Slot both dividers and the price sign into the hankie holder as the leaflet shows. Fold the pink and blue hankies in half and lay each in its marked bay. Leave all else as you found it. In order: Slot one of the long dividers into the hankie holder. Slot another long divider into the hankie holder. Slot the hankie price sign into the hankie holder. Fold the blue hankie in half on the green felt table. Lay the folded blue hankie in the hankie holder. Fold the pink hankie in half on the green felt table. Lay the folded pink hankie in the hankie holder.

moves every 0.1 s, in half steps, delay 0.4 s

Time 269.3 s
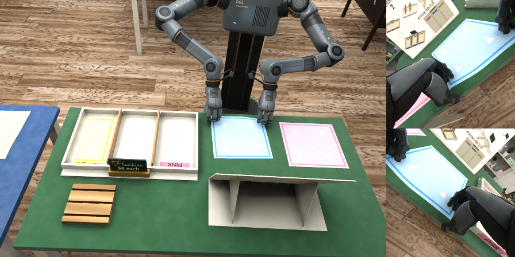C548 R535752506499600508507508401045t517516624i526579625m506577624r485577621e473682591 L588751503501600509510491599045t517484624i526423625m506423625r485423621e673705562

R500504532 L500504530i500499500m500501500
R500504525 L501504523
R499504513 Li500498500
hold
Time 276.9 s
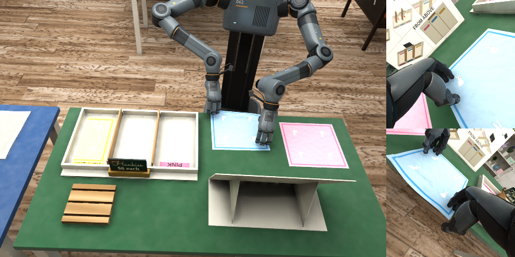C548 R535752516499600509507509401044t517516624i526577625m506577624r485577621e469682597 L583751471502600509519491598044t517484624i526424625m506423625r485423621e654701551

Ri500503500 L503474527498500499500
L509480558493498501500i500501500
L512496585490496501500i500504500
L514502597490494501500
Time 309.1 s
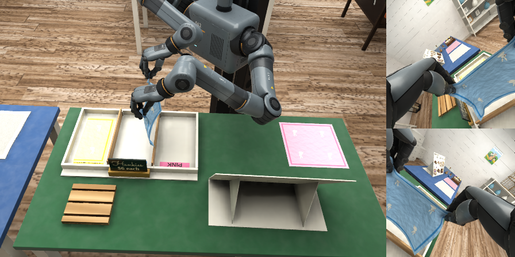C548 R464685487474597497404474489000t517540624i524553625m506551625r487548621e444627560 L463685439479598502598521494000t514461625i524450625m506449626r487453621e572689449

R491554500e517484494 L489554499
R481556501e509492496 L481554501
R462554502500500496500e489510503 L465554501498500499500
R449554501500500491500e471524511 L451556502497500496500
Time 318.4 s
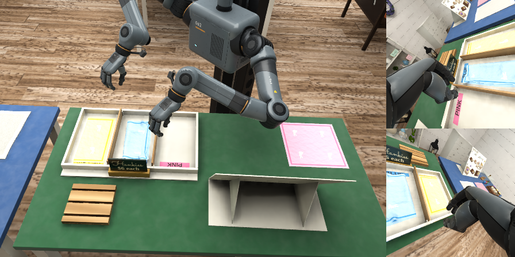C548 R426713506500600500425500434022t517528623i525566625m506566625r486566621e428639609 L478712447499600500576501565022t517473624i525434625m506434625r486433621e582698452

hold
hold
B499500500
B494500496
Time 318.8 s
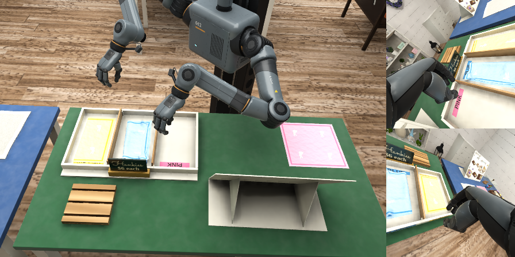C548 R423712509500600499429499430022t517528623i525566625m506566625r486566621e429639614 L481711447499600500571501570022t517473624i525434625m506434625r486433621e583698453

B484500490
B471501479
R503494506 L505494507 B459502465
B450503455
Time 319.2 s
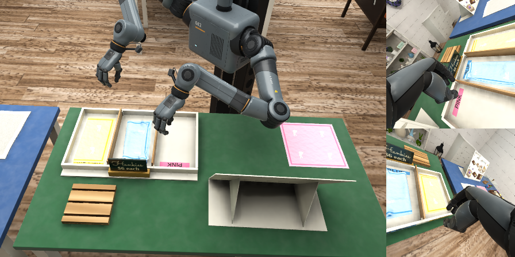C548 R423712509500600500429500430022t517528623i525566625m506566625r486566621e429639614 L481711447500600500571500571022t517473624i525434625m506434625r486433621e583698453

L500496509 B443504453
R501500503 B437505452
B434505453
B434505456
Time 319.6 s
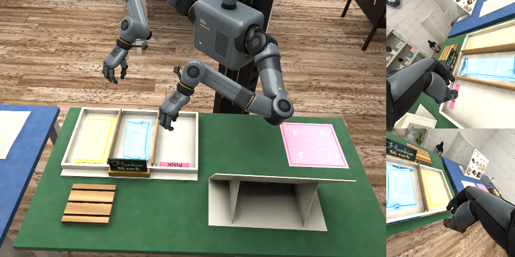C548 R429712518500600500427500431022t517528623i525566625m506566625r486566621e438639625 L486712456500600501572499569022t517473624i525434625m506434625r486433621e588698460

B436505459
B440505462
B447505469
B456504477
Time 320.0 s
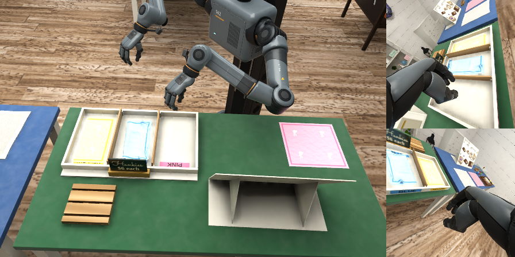C548 R442712552500600500419500441022t517528623i525566625m506566625r486566621e464639656 L491712484500600500580500559022t517473624i525434625m506434625r486433621e592698473

L498502495 B467503486
R498502492 B478503494
B490503500
R496504495 L496504495 B496503506
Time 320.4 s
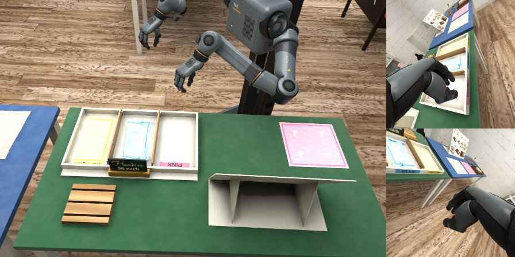C548 R458712580500600499414499450022t517528623i525566625m506566625r486566621e494639683 L499711507500600500586500550022t517473624i525434625m506434625r486433621e599698487

B496503514
L500500500 B491502525
R504496500500498500500 L506496501 B485502538
B481502551
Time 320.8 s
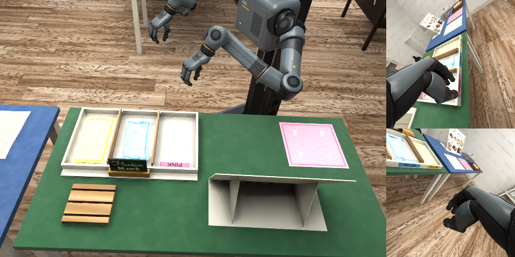C548 R468711592499600499411499454022t517528623i525566625m506566625r486566621e505639691 L506711517500600500589500547022t517473624i525434625m506434625r486433621e604698491

L505498498 B477501564
R501500498 B474500576
L503500499 B472500586
R503500499 L504498500 B470499592
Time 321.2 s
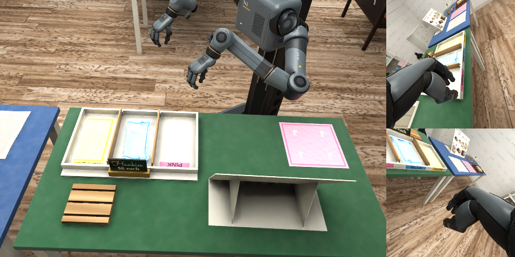C548 R471712587500600500413500450022t517528623i525566625m506566625r486566621e504639687 L512712514500600500586500550022t517473624i525434625m506434625r486433621e614698493

R503498499 B468498597
B467497600
B467497598
B468497594
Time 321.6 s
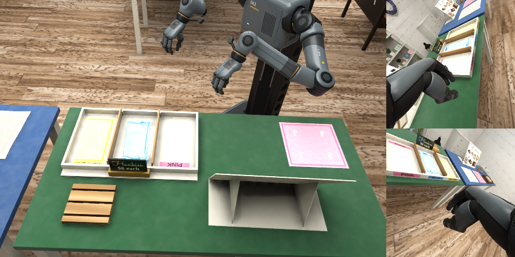C548 R488712570500600500424500435022t517528623i525566625m506566625r486566621e503639675 L542712505500600500576500565022t517473624i525434625m506434625r486433621e644698502

B469497589
B471497584
B473497577
B475497568
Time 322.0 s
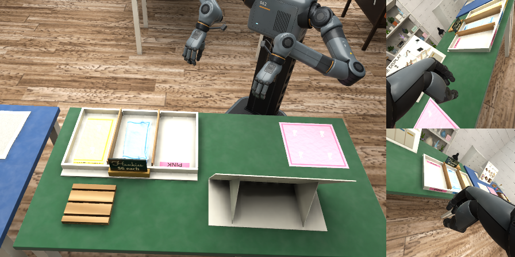C548 R515712550500600500442500418022t517528623i525566625m506566625r486566621e504639655 L583711500500600500558500581022t517473624i525434625m506434625r486433621e683698522

R497502501 B479497557
L497500501 B483498545
L496500500 B488498531
R496502500 B492498518
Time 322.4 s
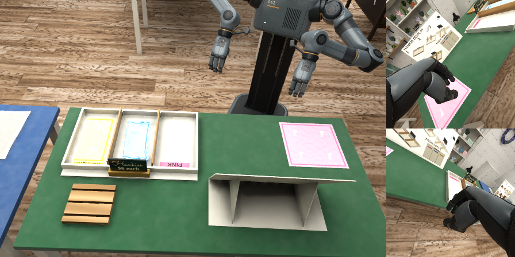C548 R543712538500600500462500408022t517528623i525566625m506566625r486566621e508639638 L620711504500600500539500592022t517473624i525434625m506434625r486433621e712698547

L495500497
R497500501
hold
hold
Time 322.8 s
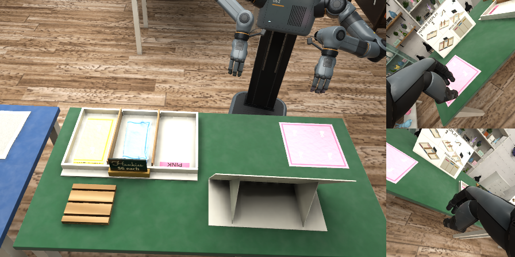C548 R561712534500600500475500403022t517528623i525566625m506566625r486566621e513639628 L642711511500600500526500597022t517473624i525434625m506434625r486433621e727698566

hold
hold
hold
hold
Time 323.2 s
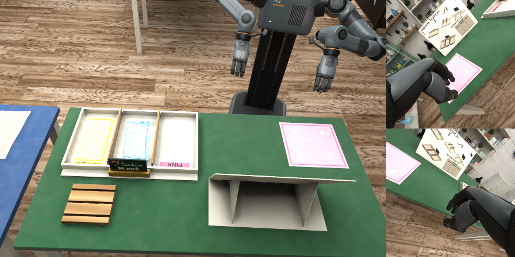C548 R562712533500600500476500403022t517528623i525566625m506566625r486566621e513639628 L643711511500600500525500597022t517473624i525434625m506434625r486433621e728698568

R518510487500496500500t500497500i500503500m500503500r500504500 L508510493500498500500t500502500i500497500m500498500r500498500 B500500500
R541520472503494499500t500491500i501508500m500509500r499509500 L518522487503496499500t500508500i501492500m500492500r499492500
R564532455504490500500t500489500i501510500m500510500r499510500 L531534478503496499500t500511500i501490500m500490500r499490500
R578540443504488500500t500492500 L536540472504496500500
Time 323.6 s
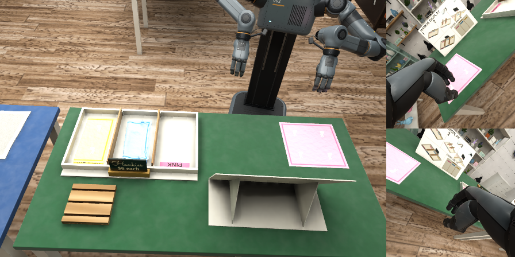C548 R562712534500600500476500403022t517528623i525566625m506566625r486566621e513639628 L643711511500600500525500597022t517473624i525434625m506434625r486433621e728698567

R584544439503486499500e549510404 L539544471504494500500
R586546440503486499500e556514408 L541544472503492499500
R586544440503486499500e562520413 L541544472503492499500
R586544440503484499500e564528421 L538544473503494499500
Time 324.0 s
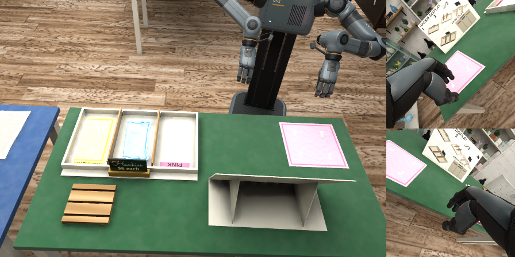C548 R571717527500600502481502402040t517519623i526575625m506575625r485575621e516640618 L648717508500600502523498597039t517481624i526425625m506425625r485425621e730699569

R584544439503484499500e568532428 L538546473505494498500
R584544439503486499500e572538433 L539546471505494498500
R584544439503486499500e578542438 L539546471503494499500
R581546442503486499500e577544449 L538546473503494499500
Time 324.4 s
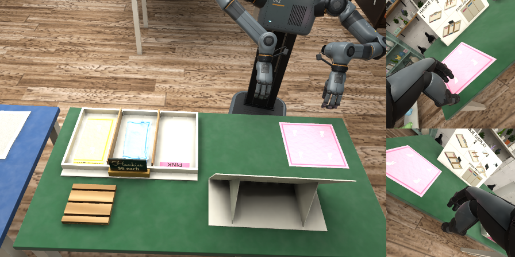C548 R590727514500600505492505400044t517517623i526577625m506577625r485577621e529643598 L656726502500600505517495598044t517484624i526423625m506423625r485423621e733700574

R561552456500490500500e563546462 L529552482503494499500
R536558472498494499500e544544474 L518558489
R514556487 L506554497
R502544497 L500544500
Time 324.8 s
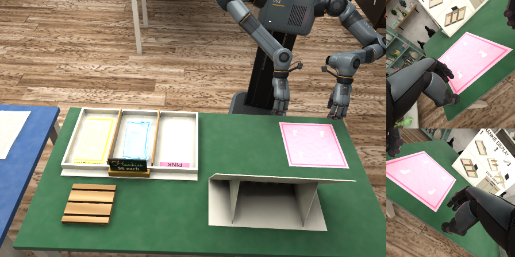C548 R608736501500600509503509400044t517517623i526577625m506577625r485577621e545651583 L665736496501600508513492599044t517484624i526423625m506423625r485423621e735702576

R497524501 L498522499
R497508501500500500500 L500508500
hold
hold
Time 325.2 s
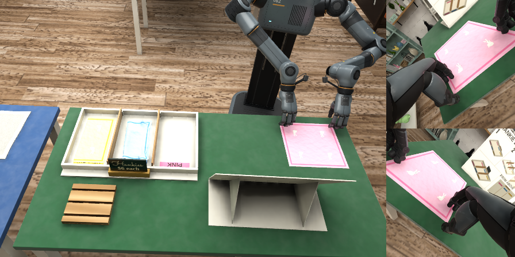C548 R615747496499600509507509401044t517517623i526577625m506577625r485577621e555660576 L668747494501600509511491599044t517484624i526423625m506423625r485423621e735704578

hold
R498504499 L499504502
R497508501 L502508501
R499510502 L502510501
R502508501 L500508500
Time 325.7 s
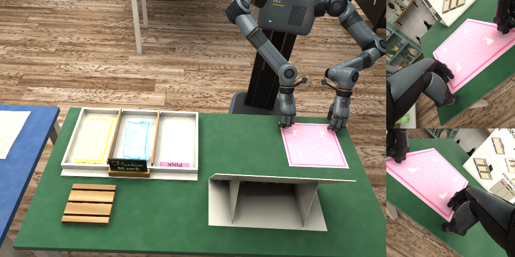C548 R615750496500600509507509401044t517517623i526577625m506577625r485577621e556662576 L668750493501600509511491599044t517484624i526423625m506423625r485423621e734706579

R500506500 L499506502
R500504500 L499506502
Li500499500
hold
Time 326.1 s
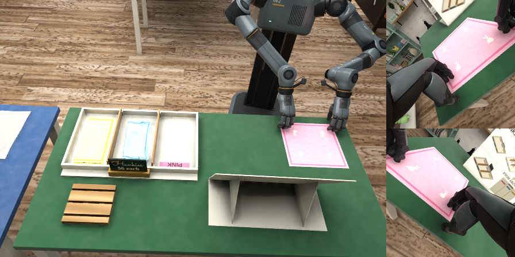C548 R615752496500600509507509401044t517517623i526577625m506577625r485577621e556663576 L668751493501600508511491599044t517484624i526424625m506423625r485423621e734706579

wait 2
R499504502m500501500 Li500499500
R500504504 L500504504
R501504507 L501504507
R500504509 L499504511
R499504513 L499504513
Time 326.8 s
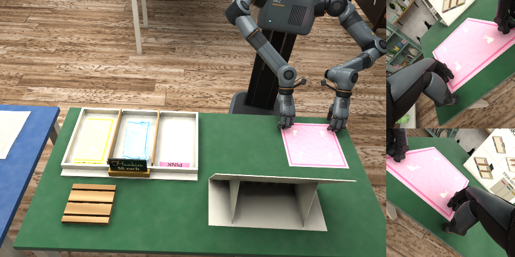C548 R615752496500600508507508401044t517517623i526577624m506577625r485577621e556663576 L668751493501600508511492599044t517484624i526423625m506423625r485423621e734706579

R499504518 L499504518i500502500
R500504521 L500504521
R500504521i500498501m500499500 L500504521i500503500
R500504521 L502504522
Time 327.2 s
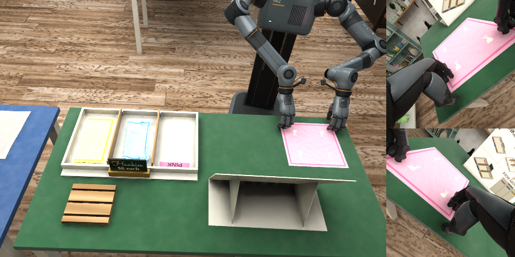C548 R615752497500600508507508401045t517516623i526578625m506578625r485577621e555663576 L668751495501600508511492599045t517484624i526421625m506423625r485423621e735706580

R500504521i500497500 L502504522i500504500
R499504522i500496500 L502504522
R501504523i500496499 L500504521
R499504522i500496499 L502504522i500503500
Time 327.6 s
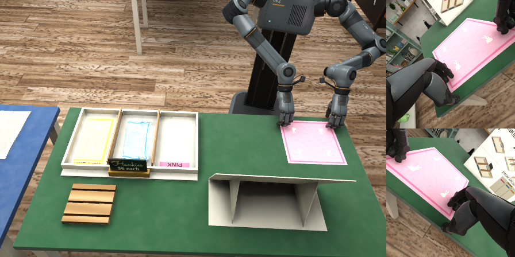C548 R615752501500600508507508401046t517516623i526579625m506577625r485577621e553663577 L668751499501600508511492599045t517484624i526421625m506423625r485423621e736706582

R500504521 L502502522
R500502521 L501504523
R500502521i500500501 L502504522
R500504521i500502500 L502504522
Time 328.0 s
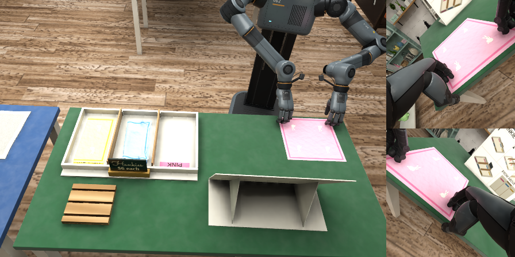C548 R615752505500600508507508401045t517516623i526578625m506577625r485577621e550662578 L668751502501600508511492599044t517484624i526423625m506423625r485423621e738706585

R500504521i500502500 L500504521
R501504523 L499504522
R502504522 L502504522
R500504516 L502504517i500501499
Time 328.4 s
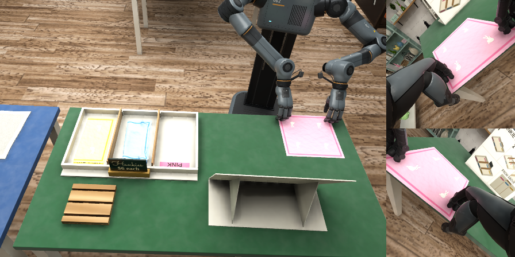C548 R615752510500600508507508401044t517516623i526576625m506577625r485577621e548661579 L669751507501600508511492599044t517484624i526424625m506423625r485423621e740706587

R500504509i500498500
Ri500497500
L499502502i500499500
Li500499501
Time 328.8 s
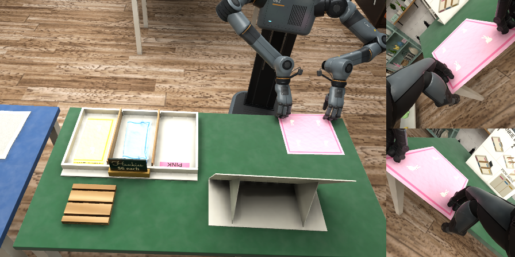C548 R615752514500600508507508401045t517516623i526579625m506577625r485577621e546661580 L669751511501600508511492599044t517484624i526424625m506423625r485423621e742705589

Ri500497500 Li500499501
Ri500496500
Li500499500
hold
Li500498500
R498502503491500500500 L502502501490500501500
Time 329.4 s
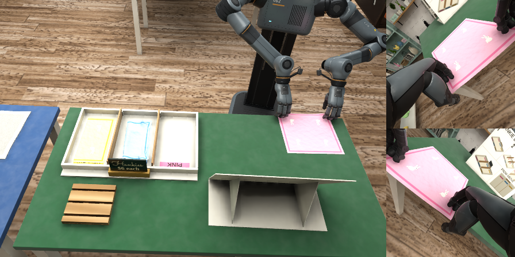C548 R615752514500600508507508401045t517516623i526578625m506577625r485577621e545661580 L669751512501600508511492599044t517484624i526424625m506423625r485423621e742705590

R499502506478500499500 L501502503477500503500
R499502506467500498500 L501502507469500503500
R499504506463500497500i500501500 L499502506463498505500
R501508507463500497500i500502500 L499506506460500505500i500501500
R502510505461500496500e484548512 L500510504461500504500
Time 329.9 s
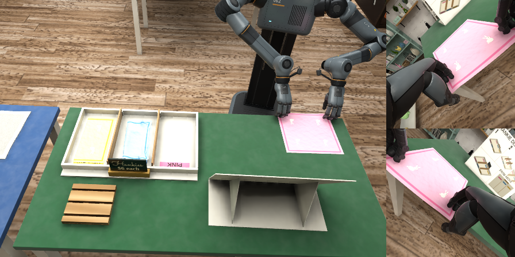C548 R615752515500600503507503400043t517516623i526575625m506577625r485577621e545662581 L669752512500600503511497599044t517484624i526423625m506423625r485423621e743705591

R501510503461500496500e490548510 L500512504461500504500
R501512503461498496500e495548509 L499512502460500505500
R500512500461498496500 L500512500460500505500
R499512497461500496500 L501512498460500505500
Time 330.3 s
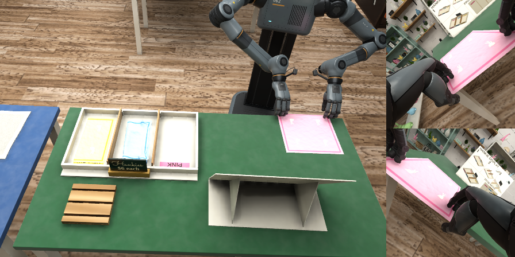C548 R615753515501597477507477403044t517516623i526576625m506577625r485577621e539671584 L669753512497597477510523597044t517484624i526423625m506423625r485423621e745709601

R500514496463500497500 L500512496460500505500e472540551
R501514494463500497500 L499512493461500504500
R501512489463500497500 L500512488463500505500
R501512487467500498500e523536499 L499512486468500505500
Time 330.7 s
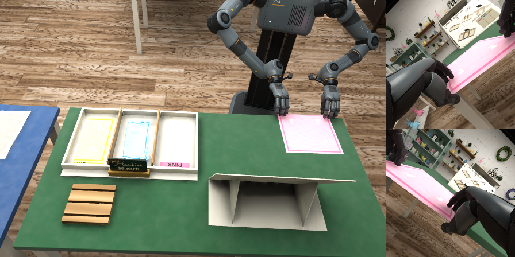C548 R615755514504587450506450414044t517516623i526577625m506577625r485577621e538681585 L669755512495587450509550586044t517484624i526423625m506423625r485423621e743717613

R501508487479500497500 L499508486478500502500
R500502488 L498502487490500501500
R499500493 L499500493
hold
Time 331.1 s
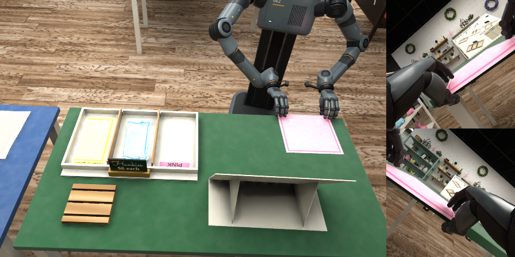C548 R615758512505570428505428431044t517516623i526577625m506577625r485577621e540692587 L669757509493570429507572570044t517484624i526423625m506423625r485423621e736725623

R500500500
hold
Rt500501500i500499500m500499500r500499500 Lt500499500i500501500m500501500r500502500
R499498502t500505500i500495500m500495500r500495500 L500498500t500495500i500505500m500505500r501506500
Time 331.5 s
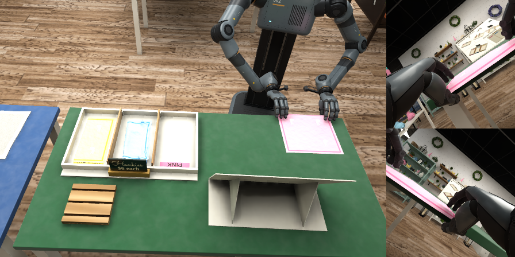C548 R615758510505565424504424435044t517516623i526577625m506577625r485577621e543694586 L668757507492565424506576564044t517484624i526423625m506423625r485423621e734727622

R499496502 L499494502
R501494503t500504500i500495500m500495500r500495500 L501494503t500495500i500505500m500505500r501506500
R501492503t500504500i500495500m500495500r500495500 L501494503t500495500i500505500m500505500r501506500
R501492503i500495500m500495500r500495500 L499494502t500496500i500505500m500505500r501506500
R499494502t500504500i500495500m500495500r500495500 L498492503t500495500i500505500m500505500r501506499
R499494502t500504500i500495500m500495500r500495500 L498492503t500495500i500505500m500505500r501506499
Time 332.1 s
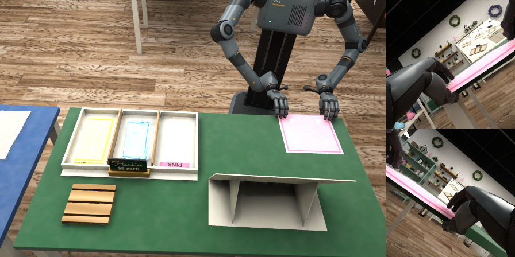C548 R615758510505565424504424435036t517520623i526572625m506573625r485572621e543694586 L668757507492565424506576565036t517480624i526428625m506428625r485428621e735727622

R501492503t500504500i500495500m500495500r500495500 L501494503t500495500i500505500m500505500r501506500
R501492503t500504500i500495500m500495500r500495500 L501494503t500495500i500505500m500505500
R501494503t500504500i500495500m500495500r500495500 L501494503t500495500i500505500m500505500r500505500
R501494503t500505500i499495500m500495500r500495500 L499494502t500494500i500505500m500505500r500506500
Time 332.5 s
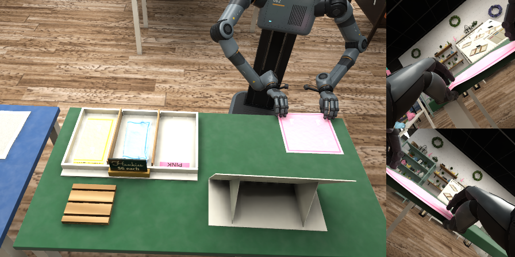C548 R615756510505565424504424435026t517524624i525566625m506566625r486566621e542694586 L668755508492565424506576565024t517475624i525434625m506434625r486436621e735726623

R501494503t500505500i499494500m500495500r500495500 L498494503t500494500i499505500m500505500r500505500
R501494503t500505500i499494500m500495500r500495500 L500494504t500498500i499505500m500505500r500505500
R501494503t500505500i499494500m500495500r500495500 L501494503t500500499i499506500m500506500
R501494503t500505500m500495500r500495500 L499494502t500497499i500502499m500501499
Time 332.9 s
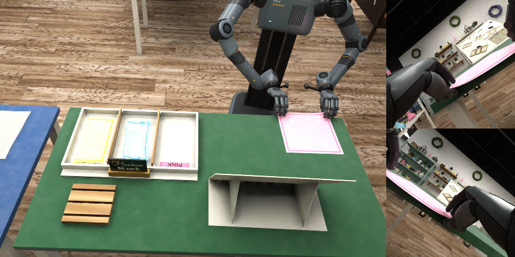C548 R616755511505565424504424435015t517529624i525560625m506560625r486560621e542693587 L668754508492565424506576564012t517469624i525440625m506440625r486443621e735726623

Rt500505500i500496500m500495500r500495500 Lt501492498i500503498m500501499
Rt500505500i500495499m500494500r500494500 Lt501488497i500503498m500501499r500502500
Rt500506500 Lt501489497i500504499m500502499
R501492498502500501500t500504499i500497499m500497499 L501490498503500499500
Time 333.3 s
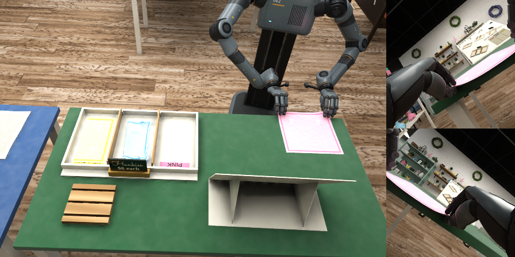C548 R616753512505565424504424435002t517535624i524553625m506554625r487554621e541692587 L668753509492565424506576564003t517466624i524446625m506447625r487448621e735726624

R500478496504500500500t501509497i500495498m500496497e493478496 L500478496505500498500
R501466494506500501500t501513496i499492497m500495498e492468493 L499468493508500498500r500501500
R499464493508500502500t501515496i499491497m500495498 L498464492510500499500
R499466493509500500500 L499464493509500500500
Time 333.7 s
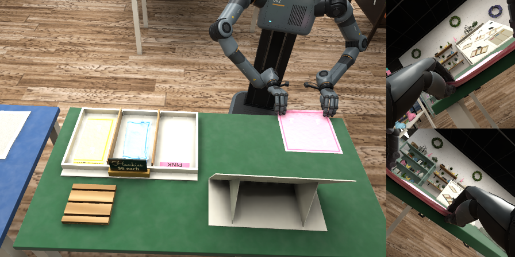C548 R616753512505565424504424435000t517536625i524551625m506551626r487548621e541692587 L668753509492565424506576564000t517460623i524446624m506447624r487450621e735726624

R499470493507500499500t501515495 L499470493507500499500
R502480497504500500500 L500480496
L498492499503500499500
hold
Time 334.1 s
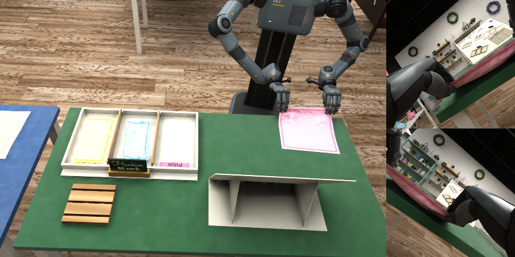C548 R616746510505569428505427431000t516537625i524550625m506549625r487547621e539687586 L668746508492570429507572569000t517460623i524446625m506447624r487451621e736725622

L500500500
hold
R500500500
hold
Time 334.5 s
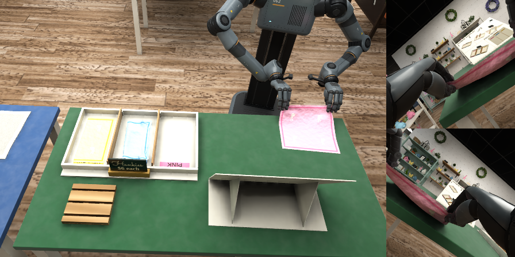C548 R616743510505571430505430429000t516537625i524549625m506549625r487547621e538684586 L668742507493572431507570571000t517460623i524446625m506447624r487451621e738724620

hold
R500496500 L500496500
R499474493509500500500 L501476494507500499500e513484477
R499450486515500502500e489450499 L501450487517500498500e525468452
R500428479521500503500e489432499 L500428479524500498500e529452431
R499414477527502501500e490422501 L499416477530500496500e528440417
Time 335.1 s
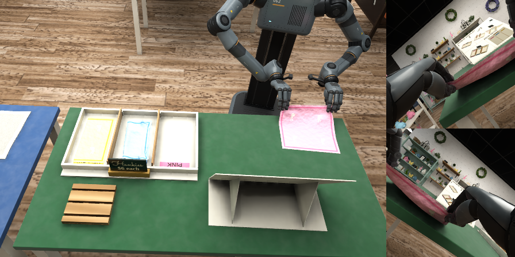C548 R616743510505571430505429429000t516537625i524549625m506549625r487547621e538684586 L668742507493572431507570571000t517460623i524446625m506447624r487451621e738724620

R498404478527502501500e493414505 L498406476530502496500e522430411
R498400483527502501500e498412508 L496402479530502496500e515428415
R498394487526506503500e503410511 L495398481528504495500e507426422
R497390494524508502500e509412512 L495394481527508497500
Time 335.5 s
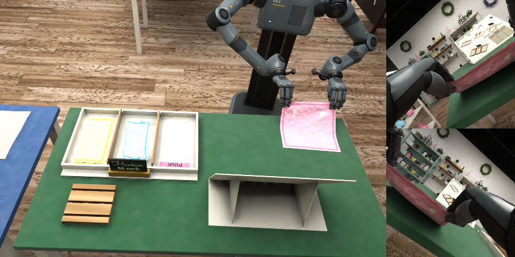C548 R616734507504578437506437423000t516537625i524549625m506549625r487547621e536675586 L668733504493579438508562578000t517460623i524446625m506447624r487451621e742718611

R496390500522510501500t502515495e512414516 L495392481525510496500
R494394506522516498500e516424516 L490394481524514495500
R492410518519524499500e520434513 L480410478521522496500
R490434534514532499500e522448510 L473434478515532497500
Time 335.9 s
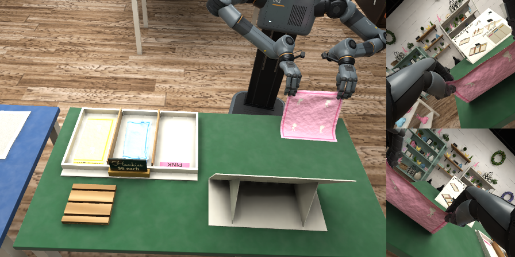C548 R616713504502588453504453412000t516537625i524550625m506549625r487547621e535656587 L667712500495590456511544589000t517459623i524446625m506447624r487451621e745702593

R490452543510536499500e521458507 L471454479510536499500
R492468548507538499500 L468468480507536499500
R493476549504538500500 L464476482505538498500
R494484547504538500500 L463482484504538500500
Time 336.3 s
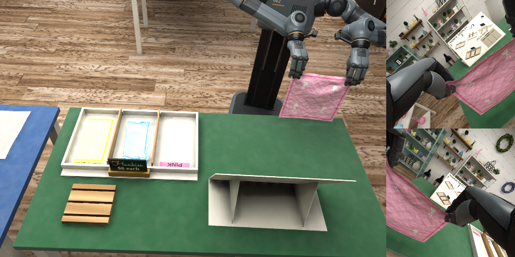C548 R614691506498595467494467406000t516538624i524550625m506549625r487547621e538640591 L665690496494596473523528593000t517459623i524446625m506447624r487451621e742688579

R495490545503540499500 L461488488503538499500
R498494545503540499500e536480493 L459492491502538501500
R502498545502538501500e539480492 L456496494502538501500
R505500544502538501500e544474495 L456500494500538500500
